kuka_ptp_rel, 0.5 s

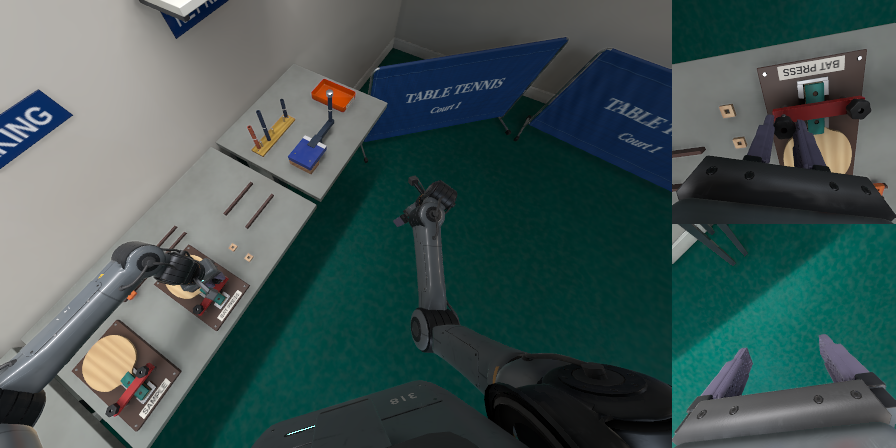R joints 8 -3 16 95 33 -94 109, 472 -355 95, 17 9 -98, 37 -93 -2, 94. L joints 44 58 -68 96 -73 -24 144, 409 354 94, 0 0 -100, -43 90 0, 29. Torso joints 577. Base. Camera 214 -14 864, 35 -9 -93, -24 -97 0

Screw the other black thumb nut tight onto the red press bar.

L: PTP_REL {A1 -0.46, A2 -0.29, A3 -0.10, A4 -0.88, A5 0.81, A6 -0.15, A7 -0.35}
L: GRIP(0.0)
